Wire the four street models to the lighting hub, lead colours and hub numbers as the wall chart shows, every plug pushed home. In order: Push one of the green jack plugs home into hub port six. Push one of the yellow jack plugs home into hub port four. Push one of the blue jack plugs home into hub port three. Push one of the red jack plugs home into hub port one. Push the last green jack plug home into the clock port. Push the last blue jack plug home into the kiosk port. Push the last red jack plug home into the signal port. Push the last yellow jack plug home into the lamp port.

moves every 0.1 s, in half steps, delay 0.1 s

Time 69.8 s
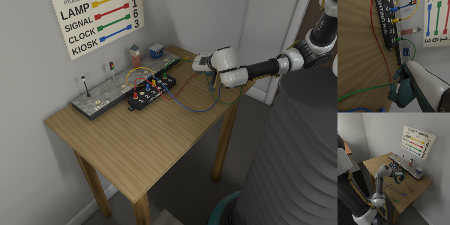C543 R540647465532577556413500550006t517532606i518562608m506543574r490540566l479539560e623609436

B509500451
B507500462
B505500473
B503500486
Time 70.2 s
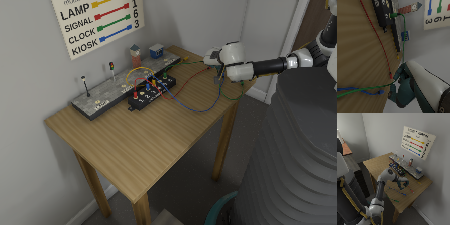C543 R552647474539577551421500561006t517532606i518562608m506543574r490540566l479539560e632609433

hold
hold
B500500500
hold
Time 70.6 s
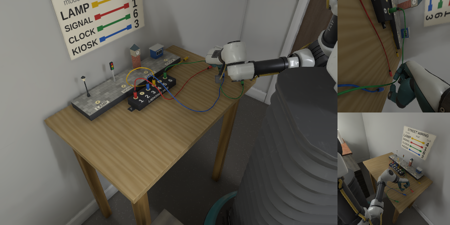C543 R554647475540576550422500562006t517532606i518562608m506543574r490540566l479539560e633609432

hold
hold
R486492488493500507500
R476486475484502513500
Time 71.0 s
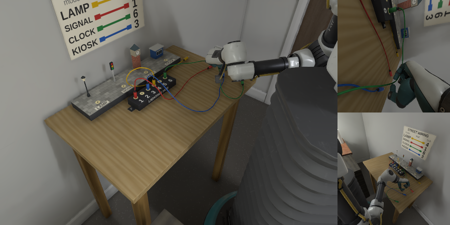C543 R553647474539578549422500563006t517532606i518562608m506543574r490540566l479539560e633609433

R464482467476502520500i499500499
R462482463471504524500
R462480463469504527500i500501500
R464480465469504527500i500500501
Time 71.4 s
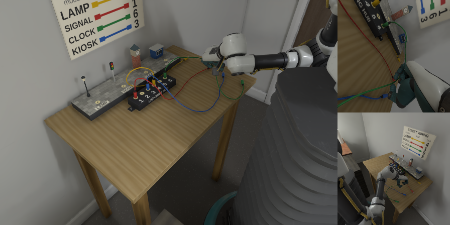C543 R546645467527590533423500564006t517532606i518562607m506543574r490540566l479539560e632607437

R464480465470502525500
R464480467471502524500
R469482471477502518500
R476488475484502513500
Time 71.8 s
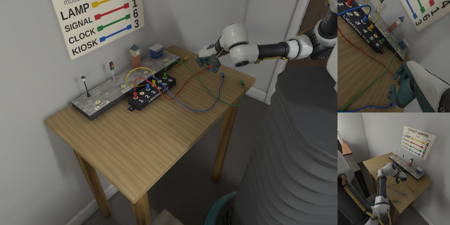C543 R539642460513598515425500566006t517532606i518562608m506543574r490540566l479539560e632602445

R483492483490502507500
hold
hold
hold
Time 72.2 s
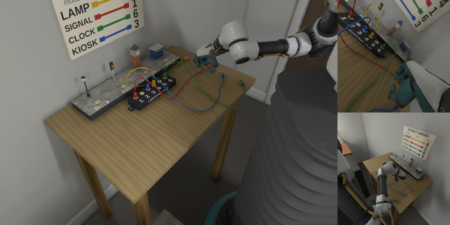C543 R537641458509599510425500566006t517532606i518562608m506543574r490540566l479539560e631602445

hold
hold
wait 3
B500497497
B500488489
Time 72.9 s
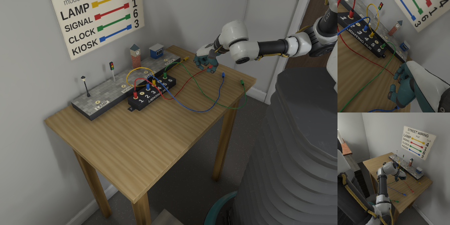C543 R537641459510599510425500566006t517532606i518562608m506543574r490540566l479539560e631602446

R498500499 B499478480
B499471474
B499472475
B499480482
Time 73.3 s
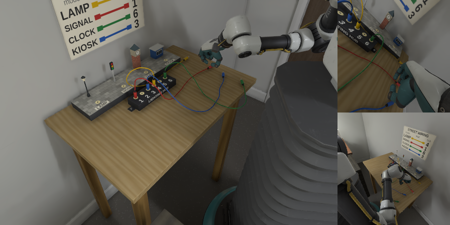C543 R546641474510599509430501571006t517532606i518562608m506543574r490540566l479539560e638601454

hold
hold
hold
hold
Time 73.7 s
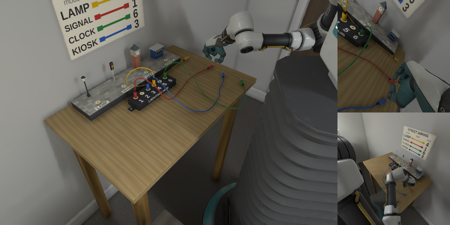C543 R548640475510599510431500572006t517532606i518562608m506543574r490540566l479539560e640603454

hold
hold
hold
hold
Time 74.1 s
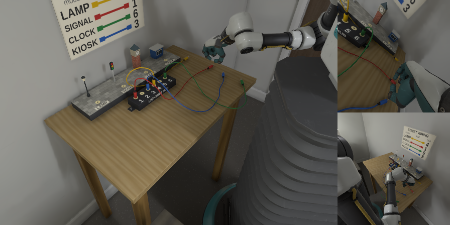C543 R548641477510599509431500572006t517532606i518562608m506543574r490540566l479539560e640602456

hold
hold
hold
R511500490505492499500
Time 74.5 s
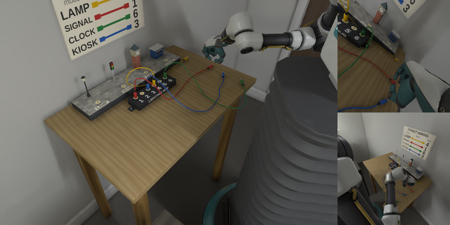C543 R548641476510599509431500572006t517532606i518562608m506543574r490540566l479539560e640602455

R526504480512484495500
R539506470517474491500
R543506467520470491500
R543506467522466490500
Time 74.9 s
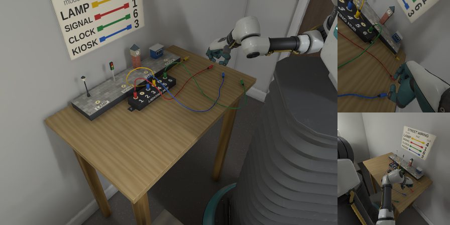C543 R553642473512597519422497563006t517532606i518562608m506543574r490540566l479539560e645603451

R541508471524466491500
R538510471522466490500
R538510471522466490500
R536508470522466490500
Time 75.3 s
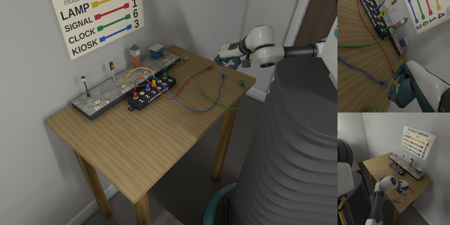C543 R563644467511592539408495540006t517532606i518562608m506543574r490540566l479539560e659601437

R538508471522466490500
R538510471522466490500
R539514470521466492500
R539516470521468492500
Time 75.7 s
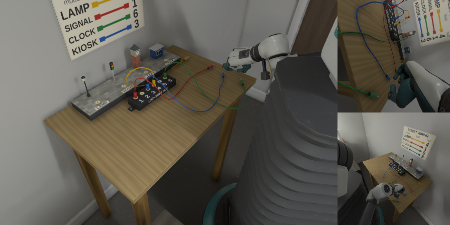C543 R569645463507585553402496520006t517532606i518562608m506543574r490540566l479539560e667598429

R538518471520470493500
R533522475516478493500
R527524479509484496500
R513516487504492498500
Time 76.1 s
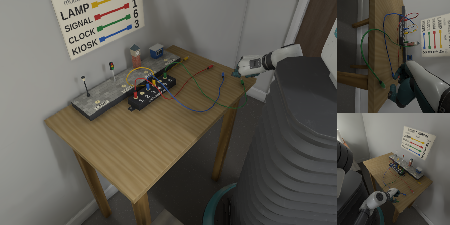C543 R577649459501577564400500501006t517532606i518562608m506543574r490540566l479539560e675591420

R503506495
hold
R497498498
hold
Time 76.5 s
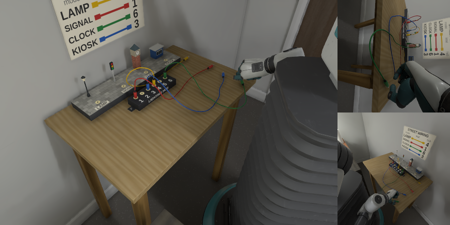C543 R578651458499577564400500499006t517532606i518562608m506543574r490540566l479539560e676589419

hold
R497516510500502500500
R498534520
R497542517500502500500
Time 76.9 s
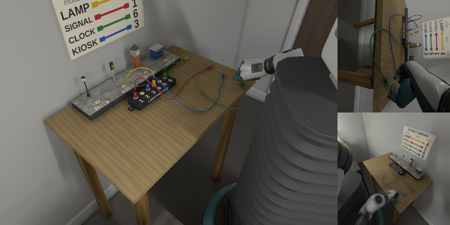C543 R578653459500577564400500500006t517532606i518562608m506543574r490540566l479539560e676589420

R499534506
R498518499
hold
hold
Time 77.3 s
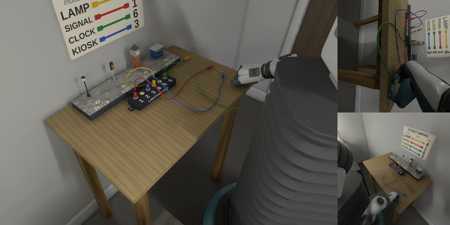C543 R578659461500577564400499500006t517532606i518562608m506543574r490540566l479539560e674591423

hold
R498502499t500505500i500495500
hold
Ri501495500
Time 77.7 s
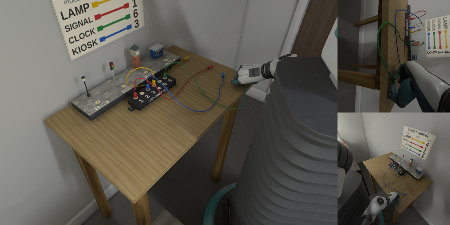C543 R577659461500577564400499500003t517534606i518561608m506543574r490540566l479539560e674591423

Rt500497500
Rt501503497i501494496m500500499r500500499l500501499
Rt502510494i503489493m500500497r500500497l501500497
Rt502516491i503486491l501500497
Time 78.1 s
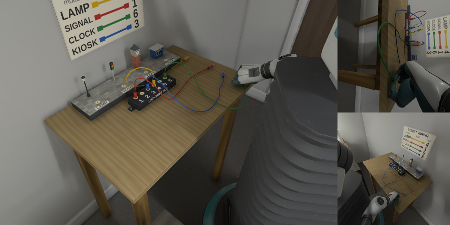C543 R577659461500577564400499500001t518535605i519558607m506543573r490540565l479539558e674591423

Ri502486492m500500497r500500497l501501497
Ri502485492m500500497r500500497l501501497
Rt502515491i502485492m500500497r500500497
Rm500500497r500500497l500500498
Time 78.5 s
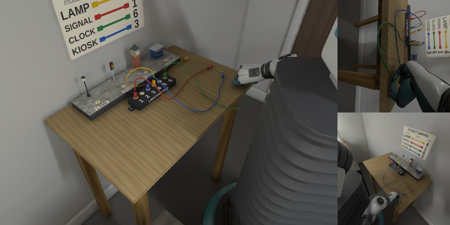C543 R578659461500577564400499500000t517535606i518558607m506543569r490540561l479540555e674591423

Rm500500497r500501497l500500498
R496490500
R487468502497502501500m500500497r500501498l500501498
R468444502491508507500t502514492i503487492m500500497
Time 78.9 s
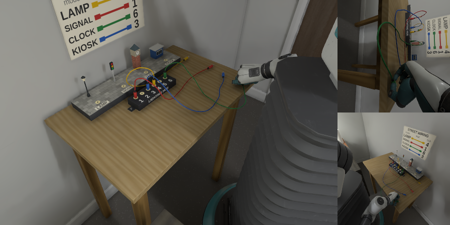C543 R577658461500577564400500500000t518535606i518558608m507543566r490541558l479540553e674591423

R450432503484516516500t501510495i502491495r499501498
R435430503479522520500t501507496i501493496m500501498l500501499
R430436505477524523500r499501499
R429444507475524522500m500501499r500502499
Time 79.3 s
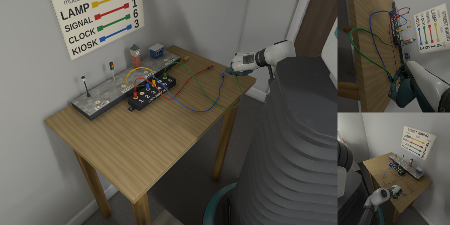C543 R566645462497585553402488514001t518535606i518558608m507544563r490542556l478542551e669596428

R431452506475524522500m500501500
R433456507477524523500
R434460505477524523500
R434460505477524523500
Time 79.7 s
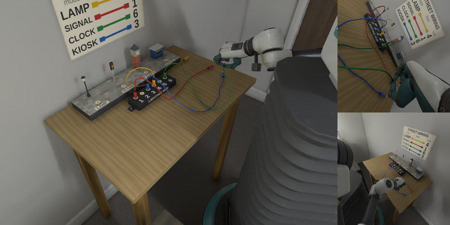C543 R554637463492591540407478531001t518535606i518558608m507545563r490543556l478542551e661601432

R436464506477522523500
R436466506476522525500
R435470508474524524500
R436470506475524522500
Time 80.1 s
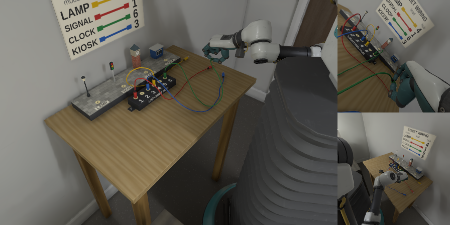C543 R541631464481595527418470549001t518535606i518558608m507545563r490543556l478542551e650608435

R436472506475524522500
R436474506477524523500
R435476508477524523500
R435478508477522523500
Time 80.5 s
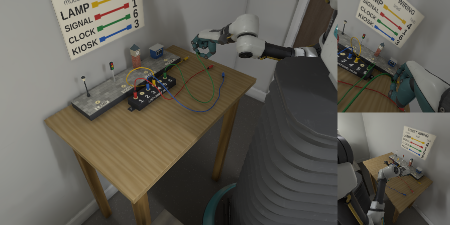C543 R527625465468594513435468569001t518535606i518558608m507545563r490543556l478542551e633615434

R433478507475522522500
R433480507475524522500
R432482509474524524500
R432486509476524525500
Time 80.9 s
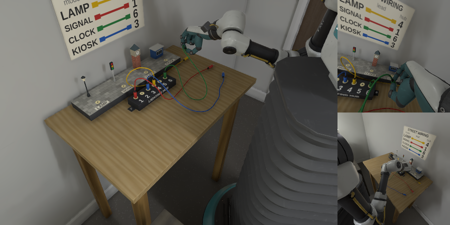C543 R515622467457590504449472582001t518535606i518558608m507545563r490543556l478542551e623618433

R429490509477524523500
R427494510477524523500
R426498512477522523500
R425506513477522523500
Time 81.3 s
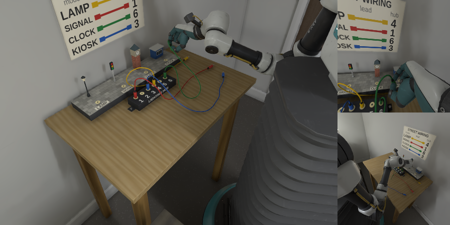C543 R500621469443582498468480592001t518535606i518558608m507545563r490543556l478542551e609620429

R423514512475524522500
R424528515474524524500t500508496
R426544514476524525500t501509495i502491495
R435562515481520521500t501512494i502488494
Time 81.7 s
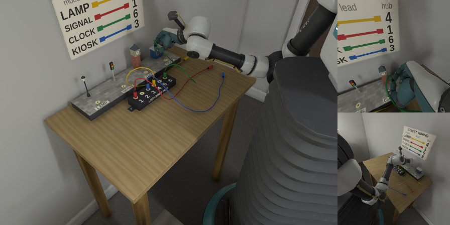C543 R482626472428569495487495599001t518535606i518558608m507545563r490543556l478542551e593618426

R446576512487514513500t502513493i503487493
R464578509494506506500t501515491i503485491
R480566507t502517490i504484489
R493544503
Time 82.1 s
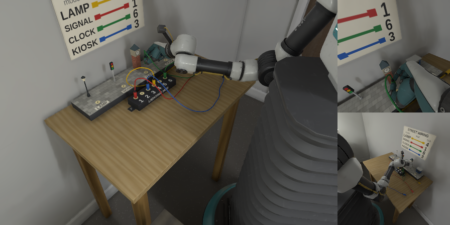C543 R474641475424565495494500600001t518535606i518558608m507545563r490543556l478542551e587617425

Rt502515491i503485490
Rt501511494i502489494m500500499
Rt501508496i502492496
hold
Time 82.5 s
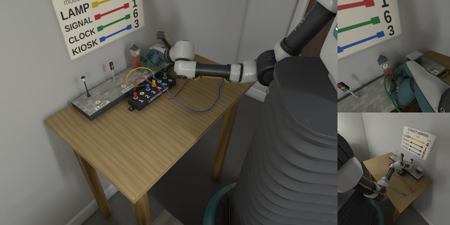C543 R473643475424565495494500600001t518535606i518558608m507545562r490543556l478542551e587617425

hold
Rm500500501
R503496499
R504496500
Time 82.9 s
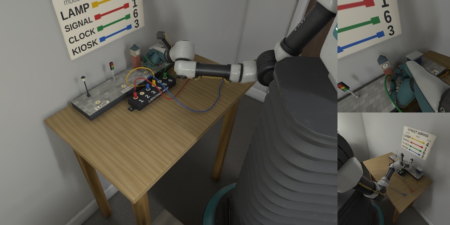C543 R473643475424565495494500600001t518535606i519557608m507545562r490543556l478542551e587617425

hold
hold
hold
R502500497498500503500
R500506496495500504500
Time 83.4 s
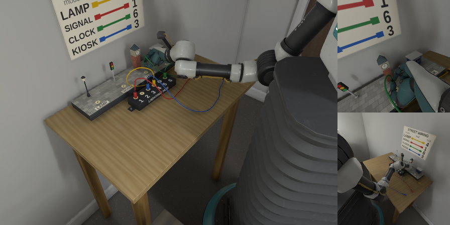C543 R474643475424565495494500600001t518535606i520557608m507545563r490543556l478542551e587617425

R502510497
R501506498
R501504498
R501504498
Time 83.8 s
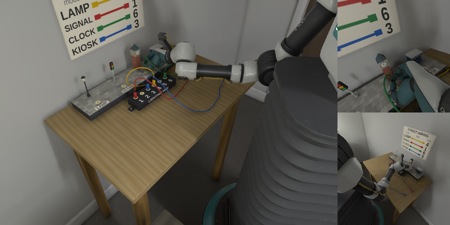C543 R474646475423563494494502600001t518535606i520557608m507545563r490543556l478542551e588617425

hold
R501502498
hold
hold
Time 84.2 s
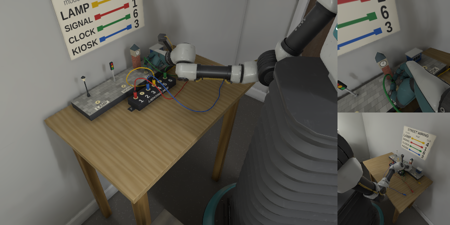C543 R474646475423563494494502600001t518535606i520557608m507545563r490543556l478542551e588617425

Rt501510495i501490494
Rt501512494i501489493
Rt502513493i502487492
Rt502516491i503485491
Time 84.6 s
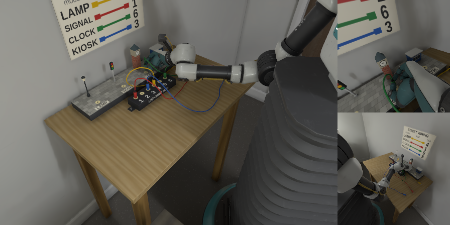C543 R474646475423563494494502600001t518535606i519557608m507545563r490543556l478542551e588617425

R499498497t501515491i503486491
Rt500510495i502490495m500500499
Rt500509495i502491495
R498498499t501511494i502490494
